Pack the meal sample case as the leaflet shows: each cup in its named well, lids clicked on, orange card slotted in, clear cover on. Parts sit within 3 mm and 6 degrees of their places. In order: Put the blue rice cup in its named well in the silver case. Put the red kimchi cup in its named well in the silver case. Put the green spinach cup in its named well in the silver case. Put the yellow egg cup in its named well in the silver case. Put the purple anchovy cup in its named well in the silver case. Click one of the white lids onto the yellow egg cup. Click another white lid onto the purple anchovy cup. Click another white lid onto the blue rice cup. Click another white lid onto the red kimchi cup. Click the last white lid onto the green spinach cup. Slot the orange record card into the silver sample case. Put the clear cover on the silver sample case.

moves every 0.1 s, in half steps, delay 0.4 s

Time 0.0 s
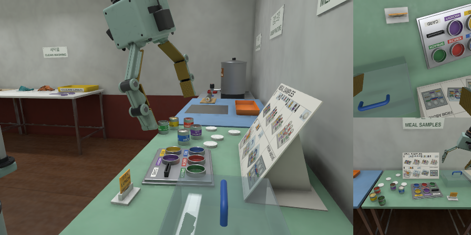C514 R494531385529595508546479586176e383370367

hold
B500498504
B500493515
B500486529
B500479543
B499473554
B498469563
B496467569
B494465573
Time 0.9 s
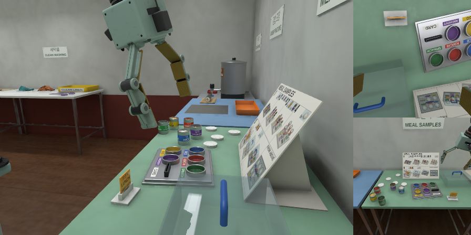C514 R492531388529595509543479588176e382370366

B493465573
B491468569
B490472563
B490476554
B491481542
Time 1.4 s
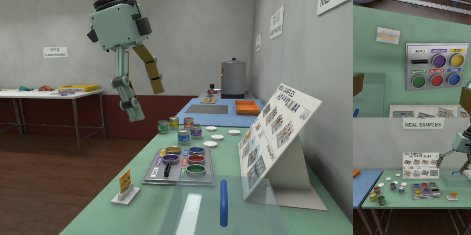C514 R479531405526595514520480596176e377370357

B494487529
B497494515
hold
hold
hold
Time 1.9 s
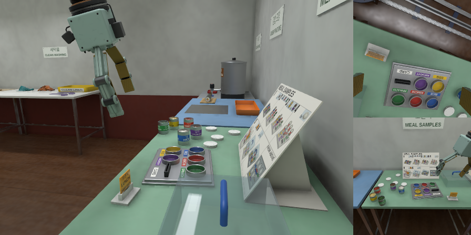C514 R458531418523595520497480598176e370370348

hold
hold
R504502506502506501460
R508506515503512503460
R515510526504520506460
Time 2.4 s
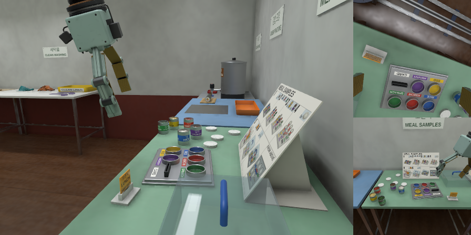C514 R457531419522595522496479598176e370370347

R522512536508528507460
R524514542510532507460
R526516544510534507460
R526514544510534507460
R526516544512534508460
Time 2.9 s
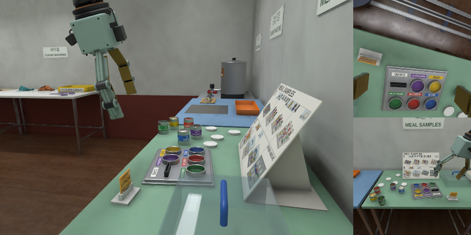C514 R458532422521595522505477597162e373371350

R526516542512534508470
R524516542510534507500
R526514544510534507500
R524514543513534506500
R526516544513534506500
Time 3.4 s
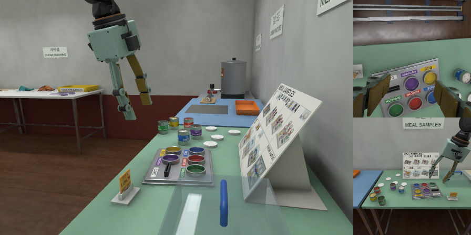C514 R466537435520595523542470586082e383374359

R524514543512534508500
R528516545512534508500
R526514542511534506500
R526514544511534506500
R524516543512536508500
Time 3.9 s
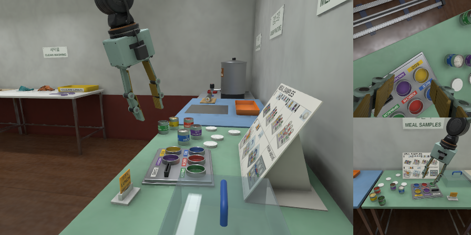C514 R473541447520595524570469564074e392378369

R526516544512536508500
R524516543512534508500
R526514544511534506500
R526516542511534506500
R524516543513534506500
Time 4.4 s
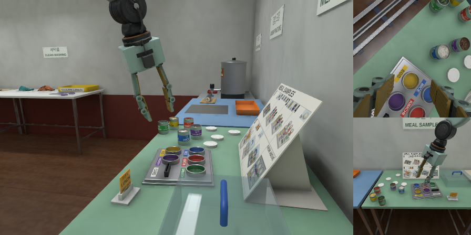C514 R480546459521594526590471533074e400383378

R524516542512534508500
R526514544510534507500
R526514544510534507500
R526516544513534506500
R526516542513536506500
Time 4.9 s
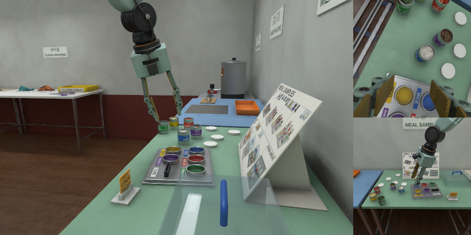C514 R486549469522594527597476503074e406389387

R526516542510536507500
R526514544511534506500
R526516544513534506500
R524516543513534506500
R523520539511530506500
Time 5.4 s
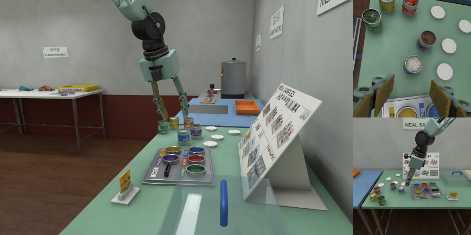C514 R494554483524593528593487464074e413395396

R519524533509526505500
R513524519506516502500
R507518511504508499500
R501510503
hold
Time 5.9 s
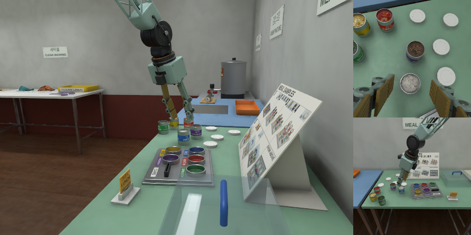C514 R500558493525593528579497439074e418402405

hold
hold
R501508498
R499518497
R499532497
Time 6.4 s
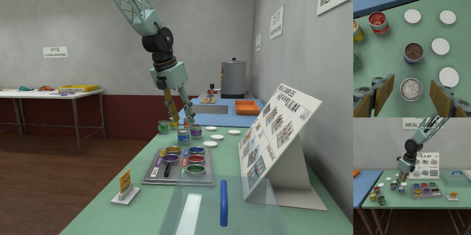C514 R502563496526592528573500432074e420406408

R501544498
R501552498
R499552497
R500536500500500500500
R500520500
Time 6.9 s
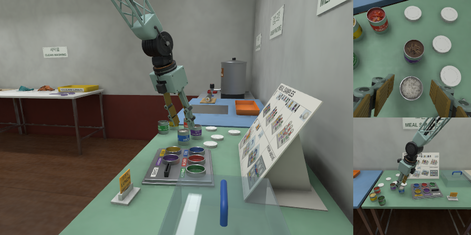C514 R502567496526592529573500432074e421407409

R500508500
hold
R500500500
R500500500500500500460
R500500500500500500460
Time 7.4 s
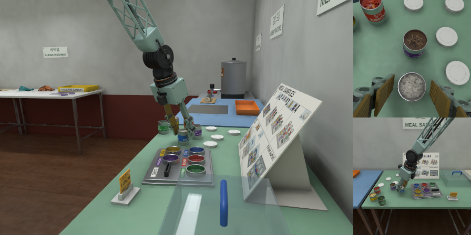C514 R502577496526592528573500432074e426412413

R500500500500500500460
R500500500500500500460
R500500500500500500460
R500500500500500500490
R500500500500500500490
R500500500500500500490
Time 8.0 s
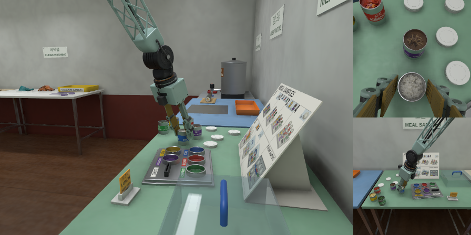C514 R502578496526592529574500432052e426412413

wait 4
R501490496
R502478488
R508464469500504500500
R515460448500508500500
R522464425499510502500
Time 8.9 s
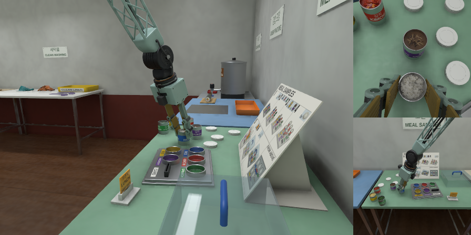C514 R502578496526592528574500432050e426412413

R526470412499510502500
R529474404499512502500
R527476404498512499500
R523484415496512499500
R518496430496510501500
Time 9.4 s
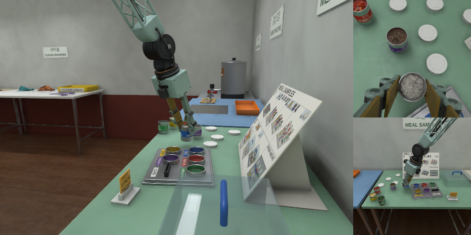C514 R506569482528592528569501428050e424406404

R514504456496506501500
R507510477
R502508492498502499500
hold
hold
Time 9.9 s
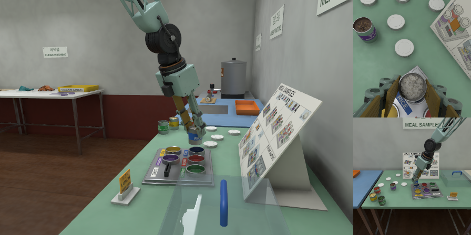C514 R512565460530592525562501422050e425399391

hold
R498502499
R498506499
R498512499
R498518499
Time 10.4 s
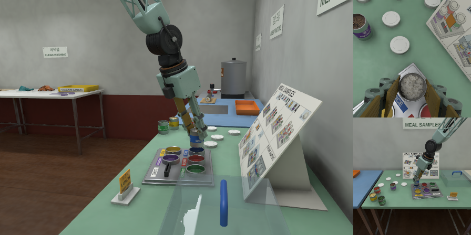C514 R513566458531592524562500421050e425399390

R498524499
R500526500
R501522498
R501514498
R500506500
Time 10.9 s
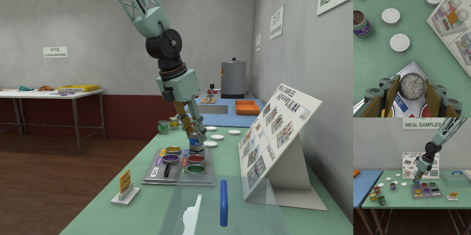C514 R513569458530592524562500421050e427400391

hold
hold
R498500499500500500511
hold
hold
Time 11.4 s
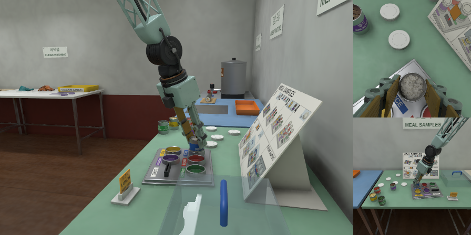C514 R513574458530592524562500421050e429403393

R500500500
hold
hold
R500492500
R500480500
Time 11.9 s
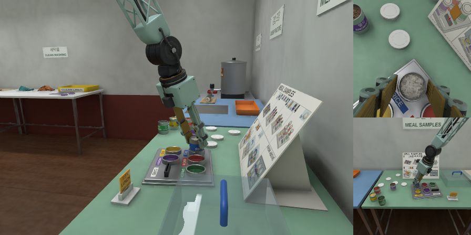C514 R512574458531592524562500421061e429403393

R500462500
R499442502
R500434515500502500500
R500440534
R501466557500504500512
R499486580500506500500
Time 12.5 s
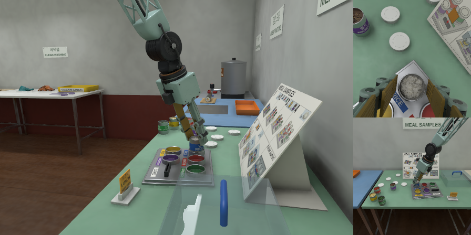C514 R513569458531592524562500421061e427401391

R496500596500508500500
R497506600501508498500
R498506602501508498500
R498506602503508499500
R498508602503506497500
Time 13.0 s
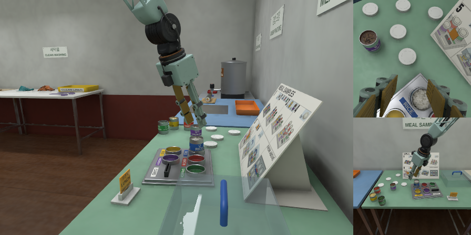C514 R512557467531592523560500420061e421398394

R497508600503506497500
R497506602503506497500
R499506601503506497500
R497506602503508497500
R498508602503508497500
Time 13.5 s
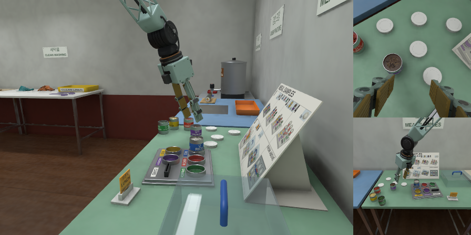C514 R511558497533593519552499415073e421408411

R499506601505506497500
R499506601505506497500
R500510592503506497500
R499516582503506497500
R501520557
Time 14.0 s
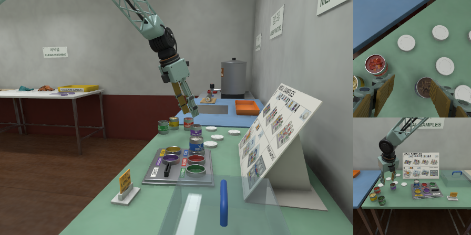C514 R510560525534592516546499411073e421422429

R500518532
R500512513
R501504503505500497500
hold
R501500498
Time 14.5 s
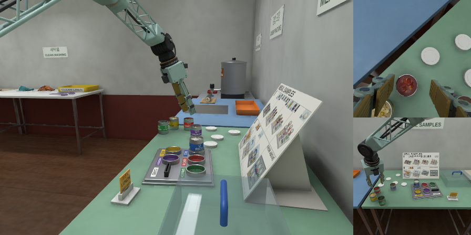C514 R510562547535592514540499408073e422438444

hold
hold
R500506500
R500516500
R501532498
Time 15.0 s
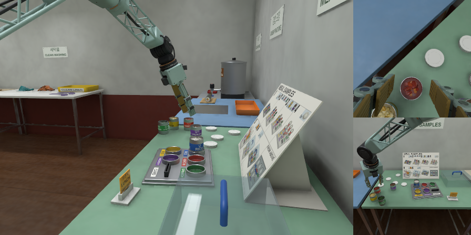C514 R510565550537592516540500408073e421438445

R501542498
R500544500
R500540500
R500530500
R500518500
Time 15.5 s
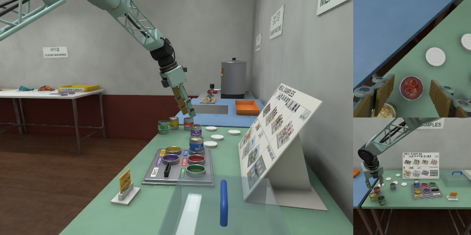C514 R510568549537592516540500408073e422440446

hold
hold
R500500500
R500502500498500499460
R500502500498500499460
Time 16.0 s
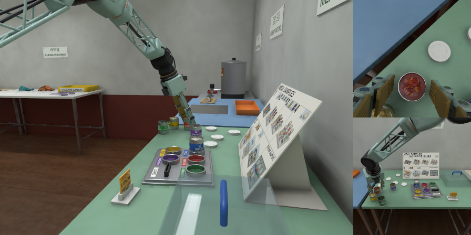C514 R510578550537592516540500408073e423444448

R500500500500500500460
hold
R500498500500500500460
R500500500500500500460
R500500500500500500490
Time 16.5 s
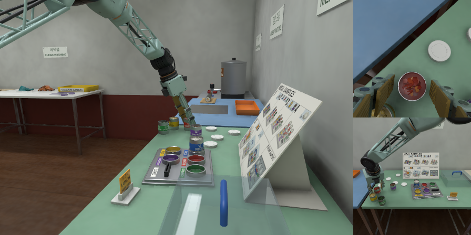C514 R510578549537592516540500408073e423444448

R500500500500500500490
R500500500500500500490
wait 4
R499488497
R499472489
R500450468500498500500
R500438448
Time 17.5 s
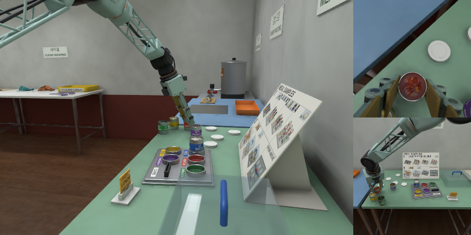C514 R510578549537592516540500408050e423444448

R499434426499496502500
R499438413499496504500
R501444406497496503500
R502448404497496503500
R500466401497496503500
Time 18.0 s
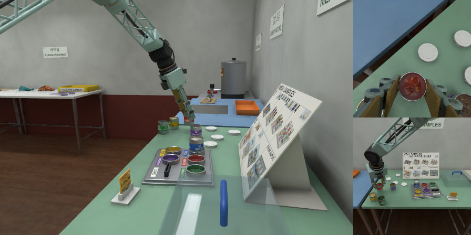C514 R510567541538591517541500409050e421435442

R500482395497496503500
R501492393
R500496391495496503500
R500500391495496503500
R502500389497496503500
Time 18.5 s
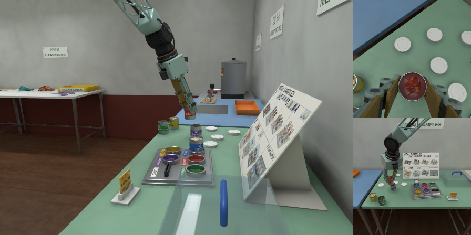C514 R510555515536591520546501411050e419414422

R502498391
R500500391495496503500
R500500391496496501500
R500500391497496501500
R500498391
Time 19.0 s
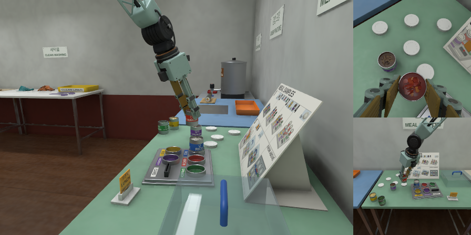C514 R510554485536591522550501413050e418402404

R501500393495498503500
R500508401495496503500
R500520416
R502536442497498501500
R502552469
